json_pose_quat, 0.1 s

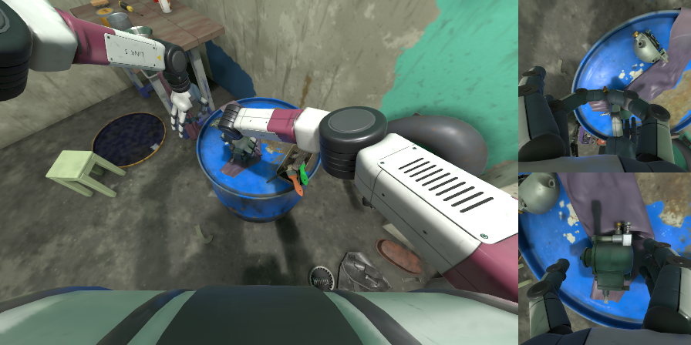R 775 86 73, 35 4 -94, -30 -94 -15, 109, tips 0 -64 145, 23 63 147, 0 62 147, -23 62 147. L 819 239 175, 8 0 -100, 70 -71 6, 3, tips 0 13 129, 23 -87 140, 0 -8 130, -23 -86 141. Camera 329 0 665, 47 0 -88, 1 -100 0
{"right": {"position": [0.775, 0.086, 0.073], "rotation": [0.050, -0.970, 0.163, -0.171], "gripper": 0.109, "thumb": [0.000, -0.064, 0.145], "index": [0.023, 0.063, 0.147], "middle": [0.000, 0.062, 0.147], "ring": [-0.023, 0.062, 0.147]}, "left": {"position": [0.819, 0.239, 0.175], "rotation": [0.015, 0.923, 0.382, 0.039], "gripper": 0.003, "thumb": [0.000, 0.013, 0.129], "index": [0.023, -0.087, 0.140], "middle": [0.000, -0.008, 0.130], "ring": [-0.023, -0.086, 0.141]}}

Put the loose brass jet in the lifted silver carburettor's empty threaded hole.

{"right": {"position": [0.780, 0.087, 0.059], "rotation": [0.050, -0.970, 0.163, -0.173], "middle": [0.000, 0.063, 0.147], "ring": [-0.023, 0.063, 0.147]}, "left": {"position": [0.819, 0.238, 0.174], "gripper": 0.000, "thumb": [0.000, 0.011, 0.128], "middle": [0.000, -0.005, 0.128]}}
